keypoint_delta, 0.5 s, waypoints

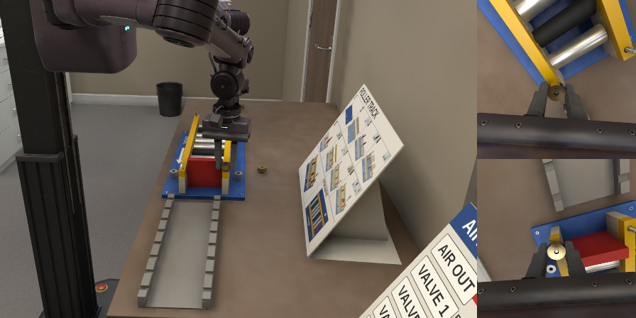R -17 494 1046, 0 100 0, -98 0 19, 25. L -13 494 1441, 0 100 0, -80 0 60, 25. Base. Camera 573, 1 42 91, 100 -3 0

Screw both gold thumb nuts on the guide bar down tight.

R500500500514501491487501509 L500500500493499513509499485 B500500500
